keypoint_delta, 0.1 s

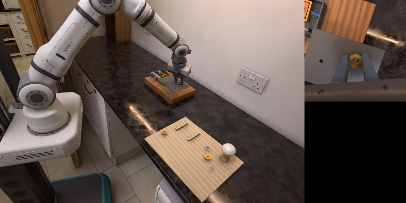R 180 489 843, 18 94 28, 85 0 -52, 24. Base. Camera 631, 4 60 80, 100 -7 0

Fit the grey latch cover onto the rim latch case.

R486500552519500489478501514 B500500500
